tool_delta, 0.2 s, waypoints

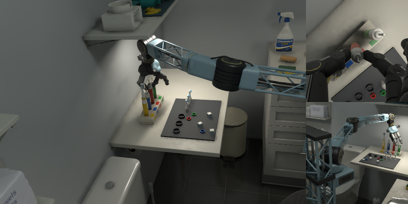R -115 812 1490, -9 96 26, 87 -5 49, 21, tips 0 -23 176, 30 94 177, 0 21 178, -30 94 176. Base. Camera 1800, -6 52 85, 99 12 0

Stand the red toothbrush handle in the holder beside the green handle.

R499499505500500500485t500512496i500501500m500483493r500501500 B500500500
